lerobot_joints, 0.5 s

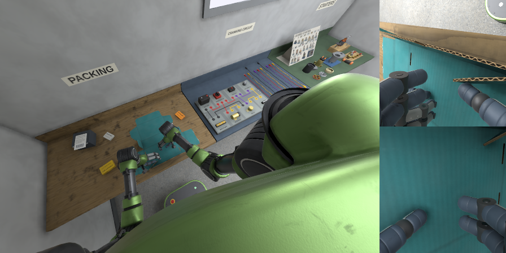R joints -19 5 83 -7 -91 -72, 472 -24 32, -1 54 -84, -3 84 54, 32, tips 0 -25 145, 12 24 146, -12 24 147. L joints -12 -7 104 2 -99 -78, 396 56 84, -4 -67 -74, -3 74 -67, 32, tips 0 25 145, 12 -24 147, -12 -24 147. Torso joints 781. Base. Camera 89 -32 920, 44 -24 -87, -48 -88 0
{"right_j1.pos": -19.2, "right_j2.pos": 5.5, "right_j3.pos": 83.3, "right_j4.pos": -7.2, "right_j5.pos": -90.7, "right_j6.pos": -72.3, "right_grip.pos": 26, "right_thumb_x.pos": 0.0, "right_thumb_y.pos": -25.5, "right_thumb_z.pos": 145.5, "right_index_x.pos": 11.5, "right_index_y.pos": 24.2, "right_index_z.pos": 146.5, "right_middle_x.pos": -11.5, "right_middle_y.pos": 24.0, "right_middle_z.pos": 146.5, "left_j1.pos": -11.9, "left_j2.pos": -7.4, "left_j3.pos": 103.9, "left_j4.pos": 2.5, "left_j5.pos": -99.0, "left_j6.pos": -77.9, "left_grip.pos": 26, "left_thumb_x.pos": 0.0, "left_thumb_y.pos": 24.9, "left_thumb_z.pos": 145.0, "left_index_x.pos": 11.5, "left_index_y.pos": -24.4, "left_index_z.pos": 146.7, "left_middle_x.pos": -11.5, "left_middle_y.pos": -24.4, "left_middle_z.pos": 146.7, "t1.pos": 780.7, "forward.pos": 0.0, "left.pos": 0.0, "turn_left.pos": 0.0}

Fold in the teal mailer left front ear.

{"right_j1.pos": -19.1, "right_j2.pos": 5.3, "right_j3.pos": 82.2, "right_j4.pos": -6.6, "right_j5.pos": -89.7, "right_j6.pos": -72.3, "right_grip.pos": 39, "right_thumb_x.pos": 0.0, "right_thumb_y.pos": -41.9, "right_thumb_z.pos": 148.4, "right_index_x.pos": 11.5, "right_index_y.pos": 25.0, "right_index_z.pos": 146.6, "right_middle_x.pos": -11.5, "right_middle_y.pos": 24.3, "right_middle_z.pos": 146.6, "left_j1.pos": -8.3, "left_j2.pos": -6.4, "left_j3.pos": 104.6, "left_j4.pos": -2.5, "left_j5.pos": -96.9, "left_j6.pos": -82.1, "left_grip.pos": 26, "left_thumb_x.pos": 0.0, "left_thumb_y.pos": 26.0, "left_thumb_z.pos": 145.5, "left_index_x.pos": 11.5, "left_index_y.pos": -24.2, "left_index_z.pos": 146.8, "left_middle_x.pos": -11.5, "left_middle_y.pos": -24.2, "left_middle_z.pos": 146.8, "t1.pos": 780.0, "forward.pos": 0.0, "left.pos": -0.1, "turn_left.pos": 0.0}
